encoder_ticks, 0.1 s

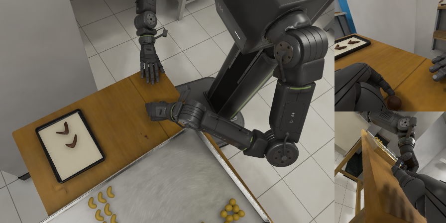R joints 44 57 -91 116 102 -9 -58, 350 -55 760, 10 42 -90, 21 87 44, 25, tips 47 87 63, 22 120 82, 3 128 86, -14 122 81, -33 102 73. L joints 3 41 -28 124 46 -55 37, 398 91 796, -16 -53 -84, -97 26 2, 17, tips 16 -16 105, 13 -55 105, 5 -37 59, -8 -34 53, -18 -33 48. Torso joints 683. Base. Camera 581 437 1610, -24 -34 -91, -92 37 11
2550,2697,1016,3370,3212,1945,1390,25,47,87,63,22,120,82,3,128,86,-14,122,81,-33,102,73,2078,2514,1729,3459,2571,1423,2473,17,16,-16,105,13,-55,105,5,-37,59,-8,-34,53,-18,-33,48,683,0,0,2048

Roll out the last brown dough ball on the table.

2551,2697,1015,3370,3211,1945,1391,25,48,87,63,22,120,82,3,128,86,-14,124,80,-33,103,71,2080,2513,1730,3462,2570,1420,2475,20,16,-16,105,17,-62,106,5,-37,59,-9,-35,53,-18,-33,48,683,0,0,2048
